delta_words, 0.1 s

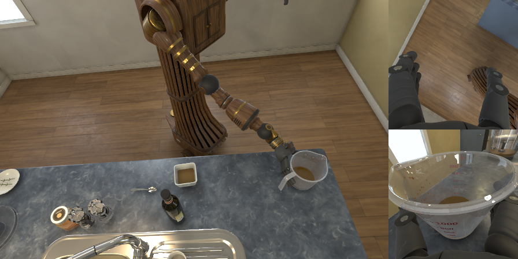R 371 959 452, 58 23 -79, -81 0 -59, 126, tips 0 -82 141, 23 80 143, 0 79 144, -23 80 144. L 451 586 1208, 27 90 -34, -88 9 -47, 126, tips 0 76 145, 23 -74 147, 0 -74 147, -23 -74 147. Camera 1022, -8 80 59, 99 10 0

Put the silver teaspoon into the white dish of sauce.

R left 1 tipaway 0t500501501i500500500m500501500r500499500 L left 1 near 1 tipaway 0
